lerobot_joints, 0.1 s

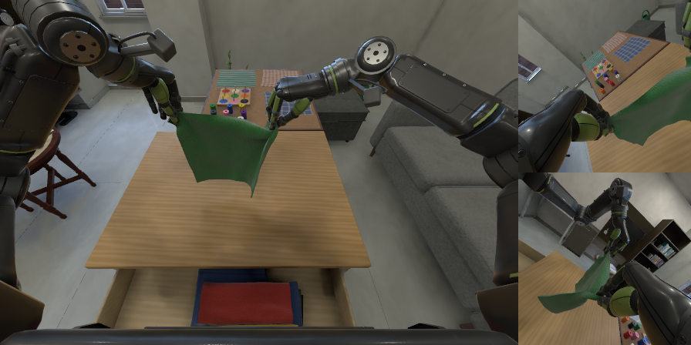R joints 89 42 -76 91 132 -56 -49, 481 -38 1056, 1 42 -91, 1 91 42, 0, tips 14 43 124, 22 51 126, 4 43 123, -13 47 122, -27 49 109. L joints 78 45 -44 115 65 -104 48, 481 196 1079, 2 -3 -100, -99 10 -2, 0, tips 19 -41 126, 22 -56 127, 8 -51 127, -12 -47 122, -28 -49 109. Torso joints 367. Base. Head 0 50. Camera 100 0 1332, 64 0 -77, 0 -100 0
{"right_j1.pos": 88.7, "right_j2.pos": 42.1, "right_j3.pos": -76.1, "right_j4.pos": 91.5, "right_j5.pos": 132.0, "right_j6.pos": -56.2, "right_j7.pos": -49.1, "right_grip.pos": 0, "right_thumb_x.pos": 14.1, "right_thumb_y.pos": 43.4, "right_thumb_z.pos": 123.8, "right_index_x.pos": 21.7, "right_index_y.pos": 51.0, "right_index_z.pos": 125.9, "right_middle_x.pos": 4.4, "right_middle_y.pos": 43.0, "right_middle_z.pos": 122.7, "right_ring_x.pos": -12.7, "right_ring_y.pos": 47.3, "right_ring_z.pos": 122.0, "right_little_x.pos": -27.2, "right_little_y.pos": 49.0, "right_little_z.pos": 109.2, "left_j1.pos": 78.0, "left_j2.pos": 45.3, "left_j3.pos": -43.7, "left_j4.pos": 114.8, "left_j5.pos": 64.7, "left_j6.pos": -103.8, "left_j7.pos": 48.1, "left_grip.pos": 0, "left_thumb_x.pos": 18.9, "left_thumb_y.pos": -41.3, "left_thumb_z.pos": 125.8, "left_index_x.pos": 22.0, "left_index_y.pos": -55.6, "left_index_z.pos": 127.0, "left_middle_x.pos": 8.3, "left_middle_y.pos": -51.3, "left_middle_z.pos": 126.7, "left_ring_x.pos": -12.5, "left_ring_y.pos": -46.7, "left_ring_z.pos": 122.0, "left_little_x.pos": -27.8, "left_little_y.pos": -48.8, "left_little_z.pos": 109.2, "t1.pos": 367.4, "forward.pos": 0.0, "left.pos": 0.0, "turn_left.pos": 0.0, "pan.pos": 0.0, "tilt.pos": 50.0}

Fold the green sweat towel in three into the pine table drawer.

{"right_j1.pos": 88.7, "right_j2.pos": 42.2, "right_j3.pos": -76.1, "right_j4.pos": 91.4, "right_j5.pos": 132.1, "right_j6.pos": -56.2, "right_j7.pos": -49.1, "right_grip.pos": 0, "right_thumb_x.pos": 19.8, "right_thumb_y.pos": 77.2, "right_thumb_z.pos": 104.6, "right_index_x.pos": 18.5, "right_index_y.pos": 29.2, "right_index_z.pos": 115.3, "right_middle_x.pos": 4.8, "right_middle_y.pos": 37.3, "right_middle_z.pos": 119.6, "right_ring_x.pos": -12.7, "right_ring_y.pos": 47.7, "right_ring_z.pos": 122.0, "right_little_x.pos": -27.1, "right_little_y.pos": 49.2, "right_little_z.pos": 109.2, "left_j1.pos": 77.9, "left_j2.pos": 45.4, "left_j3.pos": -43.7, "left_j4.pos": 114.9, "left_j5.pos": 64.8, "left_j6.pos": -103.7, "left_j7.pos": 48.2, "left_grip.pos": 0, "left_thumb_x.pos": 20.5, "left_thumb_y.pos": -81.7, "left_thumb_z.pos": 104.3, "left_index_x.pos": 18.9, "left_index_y.pos": -30.4, "left_index_z.pos": 115.3, "left_middle_x.pos": 5.0, "left_middle_y.pos": -38.8, "left_middle_z.pos": 119.1, "left_ring_x.pos": -12.5, "left_ring_y.pos": -46.6, "left_ring_z.pos": 122.0, "left_little_x.pos": -27.9, "left_little_y.pos": -49.0, "left_little_z.pos": 109.1, "t1.pos": 367.5, "forward.pos": 0.0, "left.pos": 0.0, "turn_left.pos": 0.0, "pan.pos": 0.0, "tilt.pos": 50.0}
